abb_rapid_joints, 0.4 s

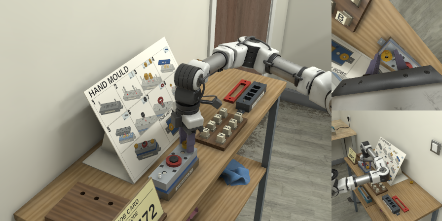R joints 15 93 -78 110 -83 100 -144, 595 296 78, 0 0 -100, -86 51 0, 39. Torso joints 605. Camera 8 1189 894, 50 -67 -55, -81 -59 -1
MoveAbsJ [15.1,93.4,-78.1,109.8,-82.8,99.8,-143.8], vmax, fine, tool0;
g_MoveTo 39.1;
Set_torso [604.9];

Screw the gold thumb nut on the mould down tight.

MoveAbsJ [15.8,97.2,-80.8,109.8,-80.2,96.0,-129.1], vmax, fine, tool0;
g_MoveTo 24.1;
